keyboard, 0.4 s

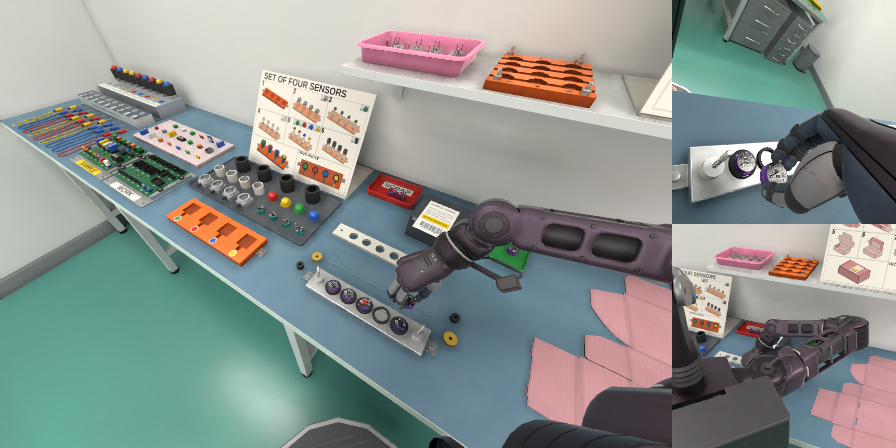R 137 442 230, 0 100 1, -98 0 -20, 19, tips 13 23 104, 20 55 105, 5 55 105, -9 35 47, -18 35 43. Base. Head -12 46. Camera 519, 0 72 69, 100 0 0

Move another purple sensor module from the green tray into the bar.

> a37 f21 s2 q13 x15 index 1 1 1 middle 0 -1 -1
